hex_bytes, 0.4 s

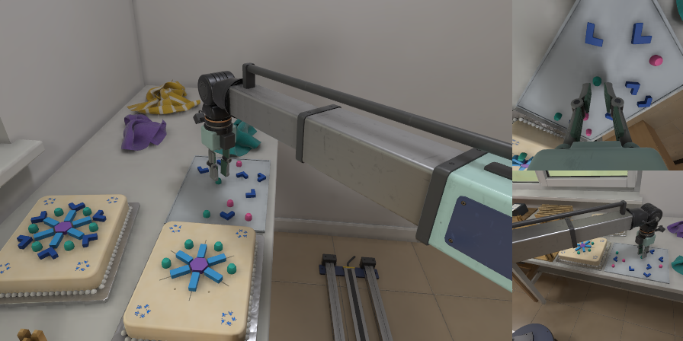R -80 495 759, -1 100 0, 76 0 65, 22. Base. Camera 538, 2 54 84, 100 -3 0

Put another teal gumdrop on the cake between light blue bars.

7FB8048D4800800800C4B800800800
